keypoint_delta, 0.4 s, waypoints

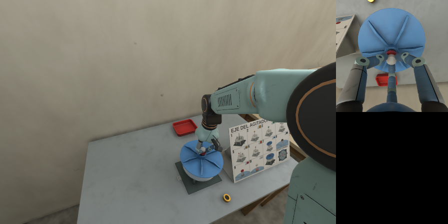R 163 511 383, 0 100 1, -96 0 28, 19, tips 0 -19 147, 15 8 147, -15 8 147. Base. Camera 721, 0 61 79, 100 0 0

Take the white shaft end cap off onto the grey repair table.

R500495500485500505516500495t500517492i479488486m522488486 B499500500
